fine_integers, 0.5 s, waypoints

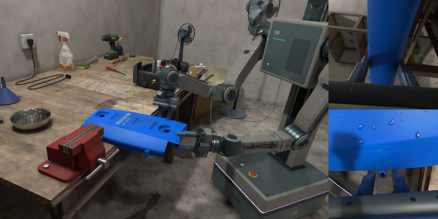R 695 -90 592, 7 8 -99, 76 -64 0, 30. L 714 106 607, 94 -34 6, 5 -3 -100, 51. Camera 1095 790 1087, -37 -83 -41, -92 38 8
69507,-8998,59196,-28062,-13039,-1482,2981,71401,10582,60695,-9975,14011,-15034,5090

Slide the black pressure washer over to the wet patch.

69194,-12610,65394,-28740,-11550,-4356,2981,71365,10577,60778,-9863,14036,-15039,4097
